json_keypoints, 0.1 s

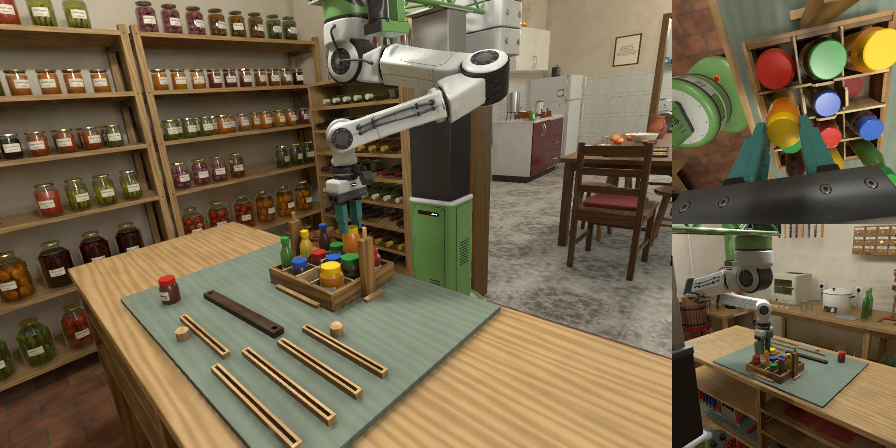R 507 121 145, 0 0 -100, 100 0 0, 36. Base. Camera 1126 780 430, -63 -72 -29, -73 67 -9
{"arm": {"points": [507.1, 120.8, 265.3, 479.3, 120.8, 145.3, 534.9, 120.8, 145.3]}, "base": [0.0, 0.0, 0.000]}

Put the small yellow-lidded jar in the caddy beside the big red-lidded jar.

{"arm": {"points": [507.2, 121.1, 263.0, 497.7, 120.2, 142.9, 517.7, 120.2, 143.0]}, "base": [0.0, -0.1, 0.000]}
